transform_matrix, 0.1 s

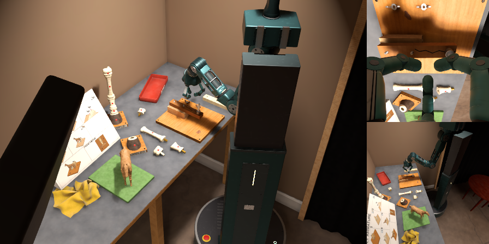R 309 310 962, 1 0 -100, -87 -49 -1, 24, tips 0 -20 136, 17 10 136, -18 10 136. Base. Camera -1416 223 2252, 76 6 -65, 7 -100 0
matrix: 0.493 -0.870 0.006 0.309 -0.870 -0.493 0.001 0.310 0.002 -0.006 -1.000 0.962; gripper: 0.024; thumb: 0.000 -0.020 0.136; index: 0.017 0.010 0.136; middle: -0.018 0.010 0.136
base: 0.000 0.000 0.000

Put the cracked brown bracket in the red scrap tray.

matrix: 0.489 -0.872 0.003 0.309 -0.872 -0.489 0.001 0.310 0.001 -0.003 -1.000 0.962; gripper: 0.027; thumb: 0.000 -0.025 0.140; index: 0.021 0.012 0.140; middle: -0.021 0.012 0.140
